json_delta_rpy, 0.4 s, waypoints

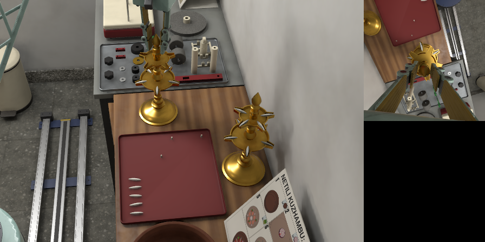R 665 -527 330, 0 0 -100, 44 90 0, 38. Camera -563 -461 1283, 67 -9 -74, -11 -99 2

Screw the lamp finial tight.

{"arm": {"position": {"x": -0.1, "y": -0.2, "z": -0.2}, "rotation": {"roll": 0.0, "pitch": 0.0, "yaw": 33.9}}}
